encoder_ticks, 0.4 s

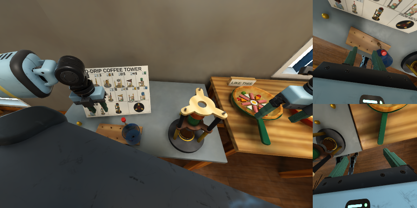R joints 125 56 -96 104 -81 93 -145, 483 -301 1042, 0 0 -100, 24 -97 0, 104. L joints 137 84 -120 134 88 -84 77, 335 370 957, 0 0 -100, 47 -88 0, 44. Torso joints 448. Base. Head 20 52. Camera 160 26 1355, 58 21 -78, 34 -94 0
3470,2681,955,3234,1121,3106,394,104,3602,3007,681,3569,3048,1088,2923,44,448,0,0,2048,2277,2635

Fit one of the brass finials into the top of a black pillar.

3470,2681,956,3234,1121,3106,394,104,3531,3072,678,3394,3008,1142,2689,44,448,0,0,2048,2277,2635
